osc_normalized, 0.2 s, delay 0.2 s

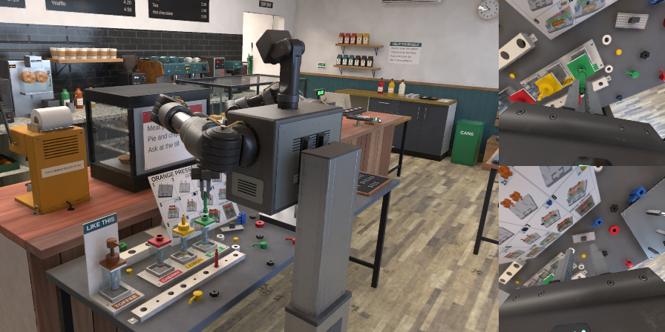R 581 -318 272, 0 1 -100, -42 -91 -1, 32. L 482 -71 249, 0 0 -100, -62 -79 0, 12. Base. Camera -676 1013 856, 62 -73 -29, -75 -66 3

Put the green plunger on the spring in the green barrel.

[0.000, 0.000, 0.000, 0.000, 0.000, 0.000, 0.42, 0.003, 0.003, -0.066, 0.000, 0.000, 0.000, 0.84, 0.000, 0.000, 0.000]
